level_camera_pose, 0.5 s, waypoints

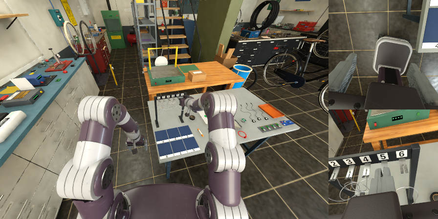R 127 528 681, -30 41 86, 95 4 31, 2. L -173 686 351, 0 100 0, 100 0 2, 94. Base. Camera 858, 0 69 73, 100 0 0
R532632420470541586595504531002 L457672338500600500600500502094 B500500500

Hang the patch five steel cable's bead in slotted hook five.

R531632422470541586595504531000
